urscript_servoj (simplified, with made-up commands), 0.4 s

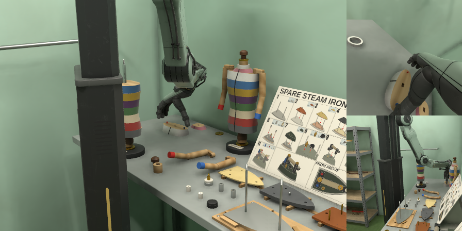R joints -65 20 64 33 -65 -63, 214 557 49, -1 -1 -100, -49 87 -1, 115, tips 20 -33 136, 27 145 136, 5 145 137, -16 146 132. Torso joints 760. Base. Camera -172 -1252 598, 20 94 -27, 98 -22 -2
servoj([-1.1389, 0.3431, 1.1182, 0.5717, -1.1261, -1.0976])
rq_move(0)
set_thumb([0.020, -0.033, 0.136])
set_index([0.027, 0.145, 0.136])
set_middle([0.005, 0.145, 0.137])
set_ring([-0.016, 0.146, 0.132])
set_torso([0.760])
set_base([0.000, 0.000, 0.0000])

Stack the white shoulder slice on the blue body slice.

servoj([-1.1387, 0.3431, 1.1097, 0.5754, -1.1091, -1.1079])
set_thumb([0.019, -0.033, 0.136])
set_base([0.000, 0.000, 0.0004])
